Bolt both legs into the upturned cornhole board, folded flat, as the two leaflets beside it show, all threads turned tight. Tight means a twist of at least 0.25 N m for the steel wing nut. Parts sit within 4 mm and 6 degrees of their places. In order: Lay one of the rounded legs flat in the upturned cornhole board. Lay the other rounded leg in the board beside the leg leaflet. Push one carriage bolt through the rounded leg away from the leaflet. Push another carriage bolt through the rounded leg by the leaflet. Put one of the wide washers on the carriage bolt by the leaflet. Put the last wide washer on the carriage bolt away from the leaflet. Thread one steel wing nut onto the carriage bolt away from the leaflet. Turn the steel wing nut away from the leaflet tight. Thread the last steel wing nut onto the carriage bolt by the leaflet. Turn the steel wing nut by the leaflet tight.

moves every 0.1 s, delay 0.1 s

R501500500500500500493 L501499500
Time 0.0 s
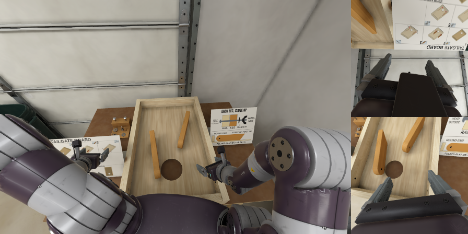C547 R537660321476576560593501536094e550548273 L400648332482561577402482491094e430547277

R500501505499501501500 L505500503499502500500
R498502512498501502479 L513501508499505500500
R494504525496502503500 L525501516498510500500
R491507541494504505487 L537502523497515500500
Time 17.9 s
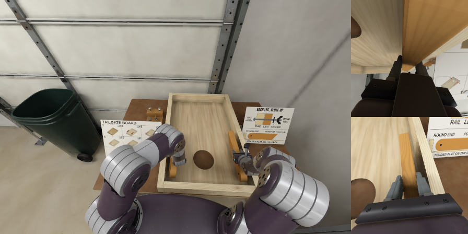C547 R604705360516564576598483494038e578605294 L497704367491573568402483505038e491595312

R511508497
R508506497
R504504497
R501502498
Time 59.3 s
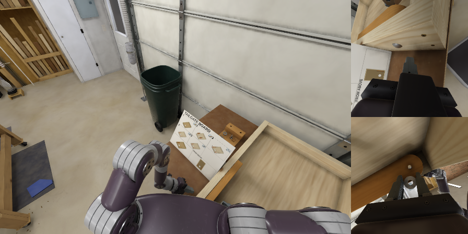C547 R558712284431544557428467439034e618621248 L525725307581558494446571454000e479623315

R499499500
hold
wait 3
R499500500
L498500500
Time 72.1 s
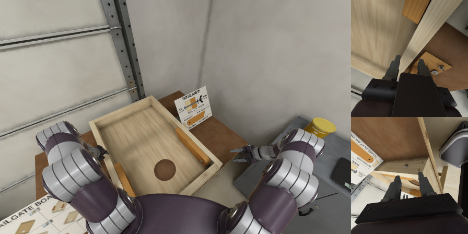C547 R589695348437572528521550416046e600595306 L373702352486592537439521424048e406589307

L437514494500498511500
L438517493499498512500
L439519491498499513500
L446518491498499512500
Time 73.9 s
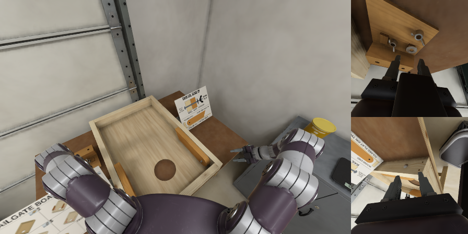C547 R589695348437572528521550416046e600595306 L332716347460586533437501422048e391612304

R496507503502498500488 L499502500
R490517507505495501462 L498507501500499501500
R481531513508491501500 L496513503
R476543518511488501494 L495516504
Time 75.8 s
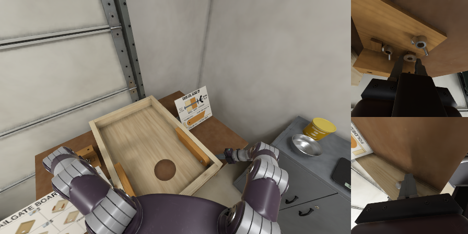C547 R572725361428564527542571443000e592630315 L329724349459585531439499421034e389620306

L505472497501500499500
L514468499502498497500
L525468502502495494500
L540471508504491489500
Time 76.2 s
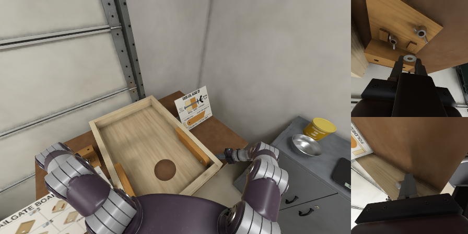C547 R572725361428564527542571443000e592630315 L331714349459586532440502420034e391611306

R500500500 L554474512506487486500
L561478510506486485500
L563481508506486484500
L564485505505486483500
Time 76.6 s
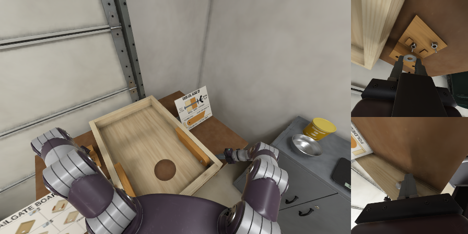C547 R571725361428564527542571443000e592630315 L352702353469589533456518412034e399593309

L565489503504486483500
L565492502504486484500
L566494501503487484500
L567498499503488483500
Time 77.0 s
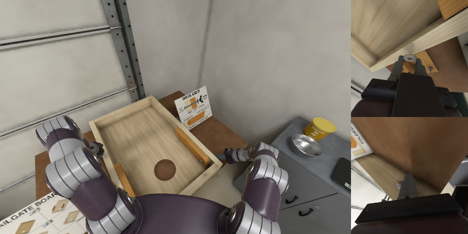C547 R571725361428564527542571443000e592630315 L379697356483592535482532407034e410582311

L566501498502488483500
L565505498502489484500
L566507498502490484500
Re500501499 L566508497501492483500e524506507
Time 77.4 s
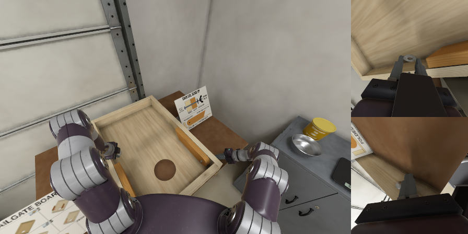C547 R571725361428564527542571443000e592630315 L408697356499593536507536407034e421579314

Re499501498 L565510496501493483500e523509509
L565511495501494484500
L564510495501496484500
L564510494501496484500
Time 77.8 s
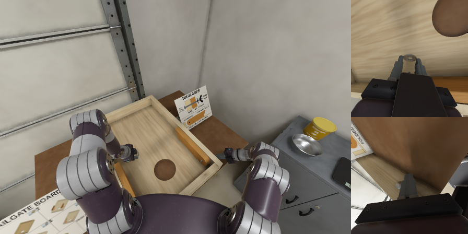C547 R571724361428564527542571443000e591629315 L436701355516591538526533409034e432581317

L565509494502496484500
L565508494502497484500
L564507493501497484500
L563507492501496484500
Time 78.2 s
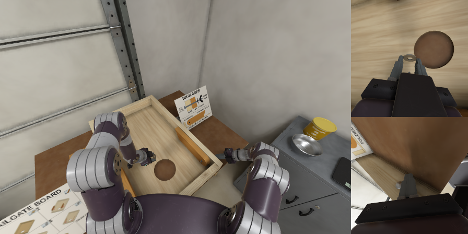C547 R571724361428564527542571443000e591629315 L468706352536584541540526412034e449590323

L563506493501496484500
L563505494501497484500
L563505494501496484500
L563504493501496484500
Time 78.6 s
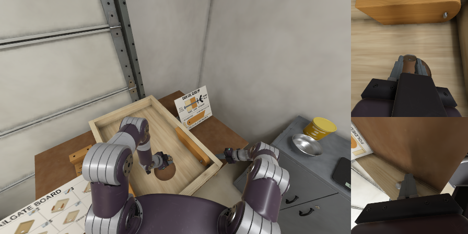C547 R571724361428564527542571443000e591629315 L496709350552573545550516415034e468599323

L562503492501496484500
L561502491501497484500
L558500490501498484500
L544499491501498488500
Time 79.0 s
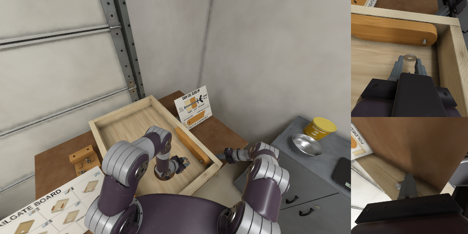C547 R571724361428564527542571443000e591629315 L524711346565559549557504418034e487609316

L528499493501499492500
L514499496500500495500
L504499498500500498500
hold
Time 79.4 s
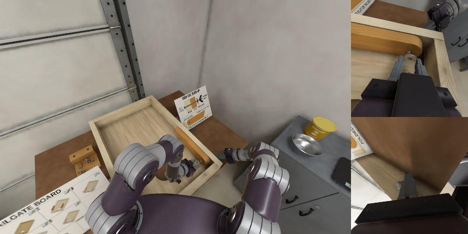C547 R571724361428564527542571443000e591629315 L535710344570552550559499419034e492612313

L499499499
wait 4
L498499499
hold
L498499499
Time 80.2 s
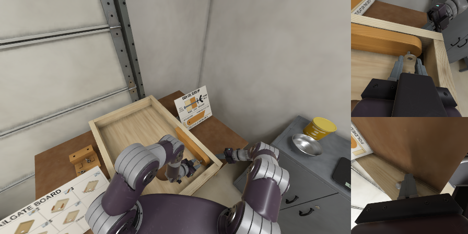C547 R571724361428564527542571443000e591629315 L535710344570552550559499419034e492612313

hold
hold
R497497501 L500501500
R494494504 L501504501
R488491508499500500500 L503509503
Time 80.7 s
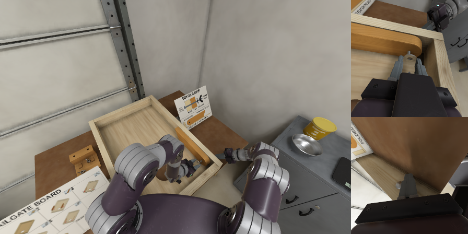C547 R570724362428564527542571443000e590628316 L535711344570552550559499419034e492613313

R484488511 L505513504
R484489510 L506516505500499500500
R485491505 L507516505
R489495500 L506510504
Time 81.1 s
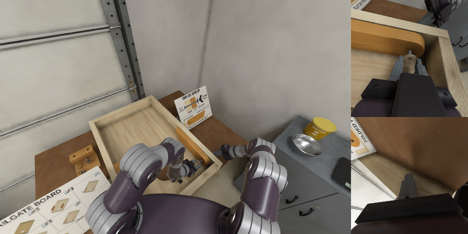C547 R564720366428564526542570442000e586624319 L538718347569552550559499419034e494620313

R493497497 L506503504
R496499496 L506500504
L506499505
R497499498 L504499504
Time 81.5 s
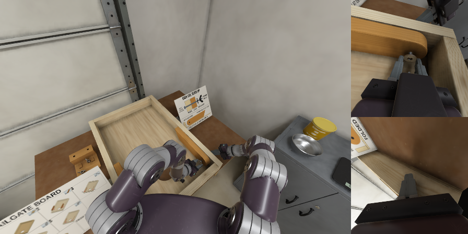C547 R562719366428564527542570442000e585623319 L541720349569552550559499420034e495622313

L502499502
hold
hold
hold
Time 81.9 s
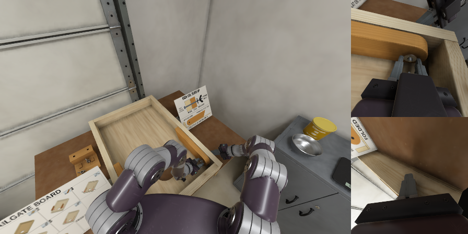C547 R562719366428564527541570442000e585623319 L542720350569552550559499420034e495622313

L500499499
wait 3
R503495501 L498498499500500500512
R509489503
R515480506 L499499499
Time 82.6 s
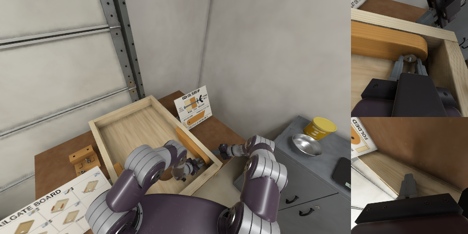C547 R562718366428564526541570442000e586622319 L542720350569552550559499420044e495622313

R517474506
R514478504
R508485502
L495498497
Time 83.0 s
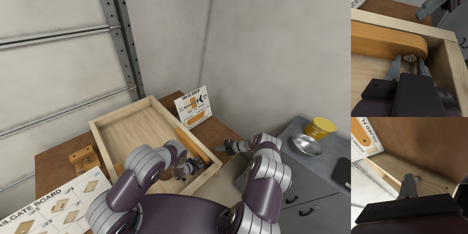C547 R570709369428564527541570442000e589616318 L542720350569552550559499420046e495622313

R499497500 L491495493
L486491489
L483485487
L484472488
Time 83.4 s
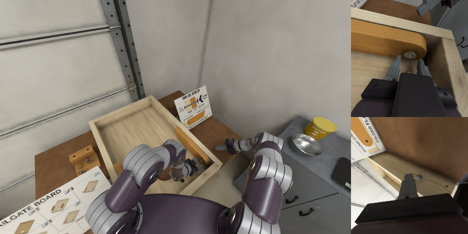C547 R570708369428564526542570442000e589616318 L538717347569552550560499420046e493617313

L487461491
L482462495500502502500
L472470500501504505491
L458484505501507509500
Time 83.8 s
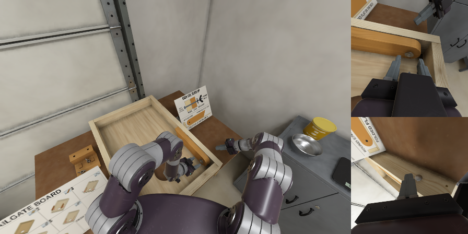C547 R570708369428564526541570442000e589616318 L530702344568554549558501419046e487601314

L446496509501510512494
R499499499 L439502510501511514500
L436502509502512515500
L436501507502511516500
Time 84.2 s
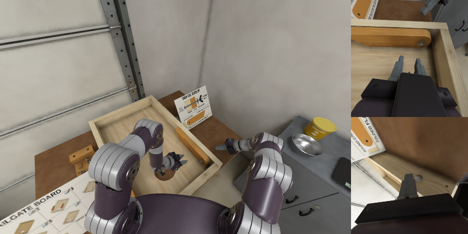C547 R570708369428564526542570442000e589616318 L506700348564566541544512411032e465593322

L435501506502511516500
L435502506502510517500
L433502507503510518500
L432502507503510519500
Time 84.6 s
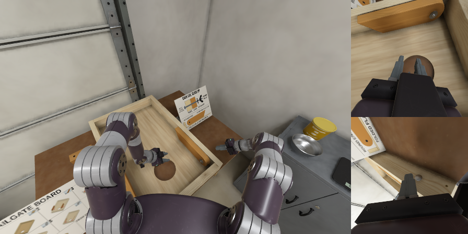C547 R571708369428564526542570442000e590616318 L477701351552578534524525406032e445587323

L433503507503509520500
L432502508503509521500
L431500507503509522500
L432498506503508522500
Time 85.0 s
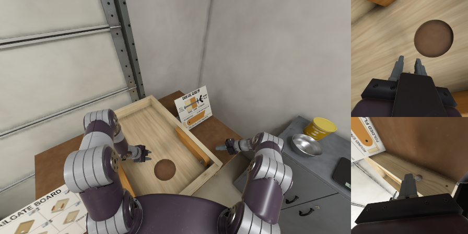C547 R571708369428564526542570442000e590616318 L448702354532589532502534406032e433583320

L431497505502508521500
L432495504502508520500
L431493503502509520500
L432493501502509520500
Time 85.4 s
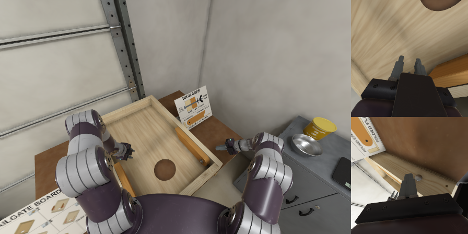C547 R571708369428564526542570442000e590616318 L418700357509594534479535409032e423582315

L431494500501508519500
L433496500501509518500
L433499500501510518500
L433503498501510517500
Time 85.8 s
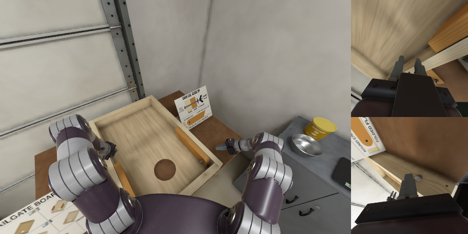C547 R571708369428564526542570442000e590616318 L389699357489593536457528414032e414585310

L434507498501511517500
L436514497500512517500
L438518497499513517500
L446520497499513516500
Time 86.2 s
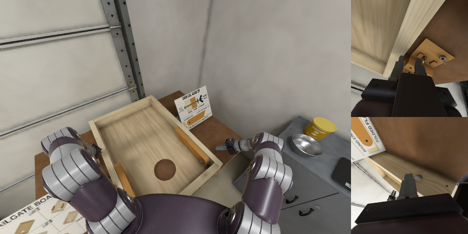C547 R571708369428564526542570442000e590616318 L361704357474588539437516424032e404599306

L455519497499511514500
L468514497499508511500
L481507498500505507500
L491502499
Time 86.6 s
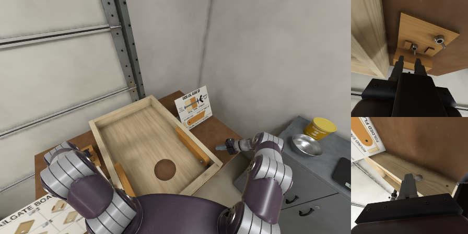C547 R571708369428564526542570442000e590616318 L344712356466584542425502434032e400612303

L497500499
hold
L500499499500500501500
hold
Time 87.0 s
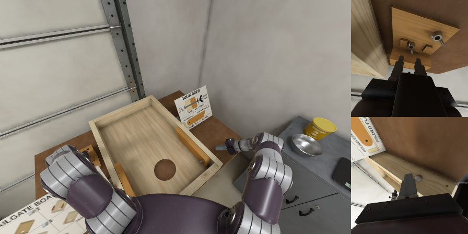C547 R571708369428564526542570442000e590616318 L342712356465583543424501435032e400613303

hold
L500498500
hold
hold
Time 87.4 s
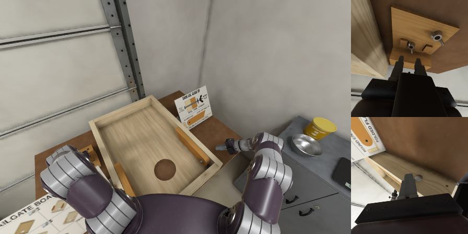C547 R571708369428564526542570442000e590616318 L342712356464583543424501435032e400613303

hold
R501499499 L502499499
R502499499
L501498499
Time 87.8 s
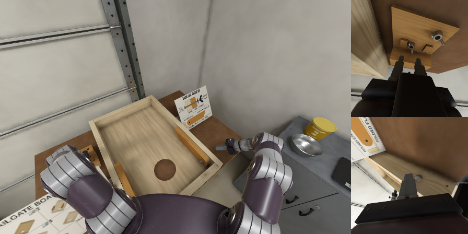C547 R571708369428564526542570442000e590616318 L342712356464583543424501435032e401613303

hold
hold
hold
hold
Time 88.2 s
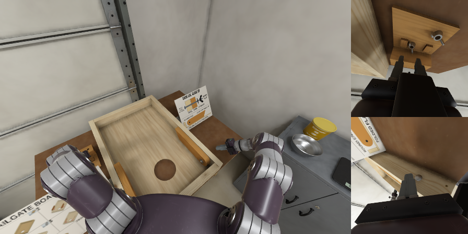C547 R571708369428564526542570442000e590616318 L342712356464583543424501435032e401613303

hold
hold
L500503500
L498508501
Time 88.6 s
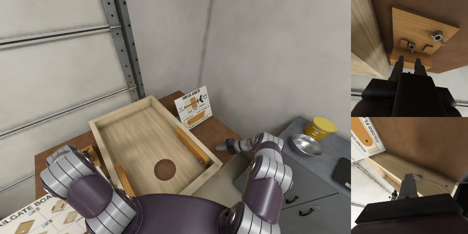C547 R571708369428564526542570442000e590616318 L342712356464583543424501435032e400614303

L496514503500499501500
L495519504
L495519504501499500500
L496515503501499500500
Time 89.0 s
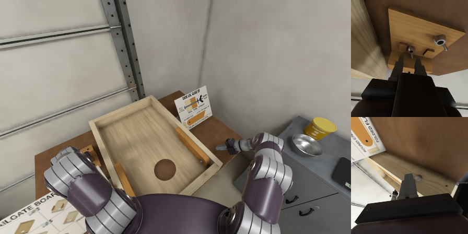C547 R571708369428564526542570442000e590616318 L340720358463583542425500434032e399622305

L497510502
L498505501
hold
hold
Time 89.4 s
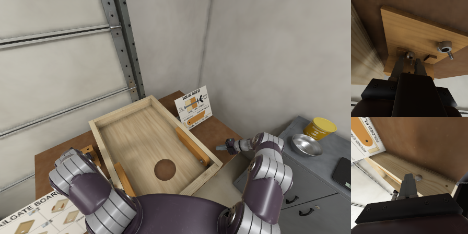C547 R571708369428564526542570442000e590616318 L339724359463583543425501434032e398625306

hold
L500500499500500500477
hold
hold
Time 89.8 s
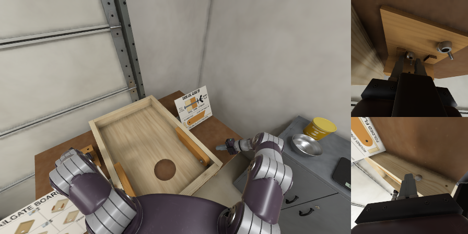C547 R571708369428564526542570442000e590616318 L339724359463583543425501434020e398626306

hold
L500499499
L501496499
L501492499
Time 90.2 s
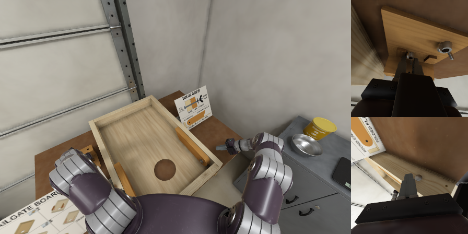C547 R571708369428564526542570442000e590616318 L339724359463583542425501434020e398625306

L501484498
L502478497
L503476496
L503477497
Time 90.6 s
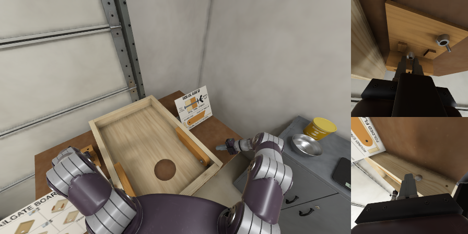C547 R571708369428564526542570442000e590616318 L340718358463583543425501434020e399620305

L502482498
L501489498
L501494499
hold
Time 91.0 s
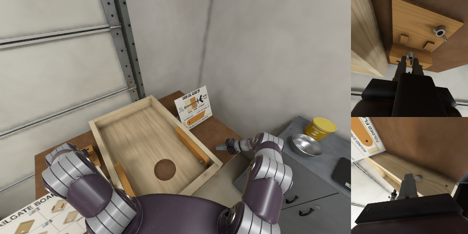C547 R571708369428564526542570442000e590616318 L340711358463583542425501434020e399612305

hold
hold
hold
hold
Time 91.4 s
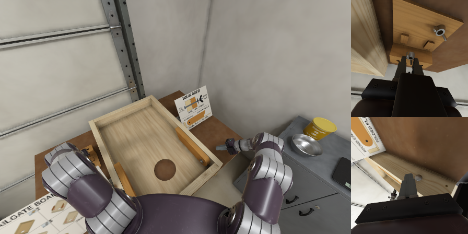C547 R571708369428564526542570442000e590616318 L340711358463583542425501434020e399612305

hold
hold
hold
hold
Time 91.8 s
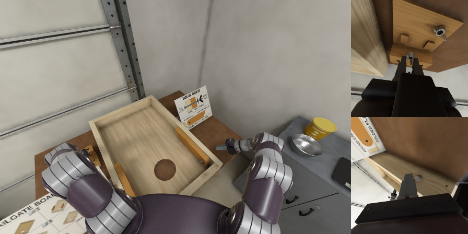C547 R571708369428564526542570442000e590616318 L340711358463583542425501434020e399612305

hold
hold
hold
hold
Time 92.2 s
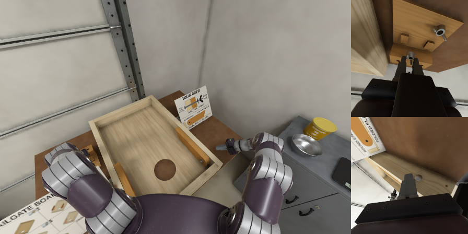C547 R571708369428564526542570442000e590616318 L340711358463583543425501434020e399612305

hold
hold
hold
hold
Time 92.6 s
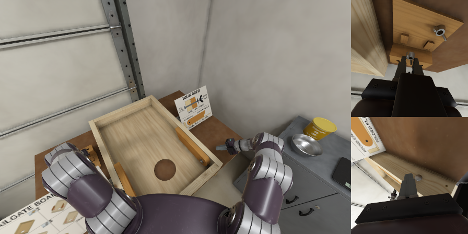C547 R571708369428564526542570442000e590616318 L340711358463583543425501434020e399612305

hold
hold
hold
hold
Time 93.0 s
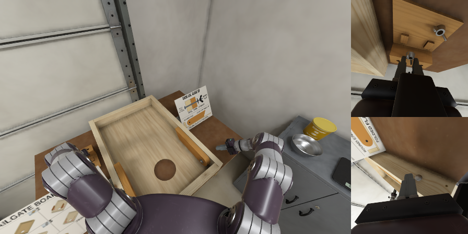C547 R571708369428564526542570442000e590616318 L340711358463583543425501434020e399612305

hold
R501504497 L505493505503499498500
R501509494 L512487513506497494500
R501517491 L523479523510495489500
